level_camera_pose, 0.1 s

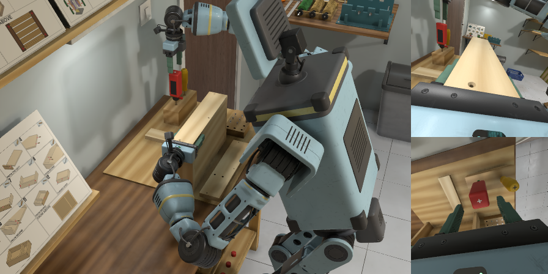R -121 1018 1919, -1 100 0, 39 1 92, 70. L -49 1084 1529, 37 0 93, 93 0 -37, 75. Base. Camera 1281, 0 58 81, 100 0 0
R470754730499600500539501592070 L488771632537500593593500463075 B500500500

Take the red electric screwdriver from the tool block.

R470761730499600501539499592070 L487771632536500593593501464065
